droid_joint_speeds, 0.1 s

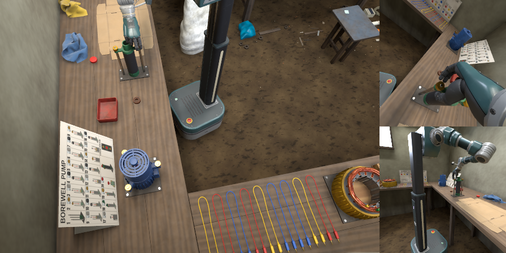R joints 40 57 -68 128 62 -52 -8, 354 -52 1029, -1 0 -100, 29 96 0, 34, tips 16 21 125, 24 70 125, 7 70 126, -10 40 66, -21 39 60. Torso joints 896. Base. Camera 603 885 2036, -23 -37 -90, -88 48 3

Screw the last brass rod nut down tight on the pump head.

[0.00, 0.01, 0.00, 0.01, 0.00, 0.00, 0.00, 0.67, -0.006, 0.018, 0.000, 0.000, 0.000, 0.000, 0.000, 0.000, 0.000, 0.000, 0.000, 0.000, 0.000, 0.000, 0.000, 0.000, 0.000, 0.000, 0.00]
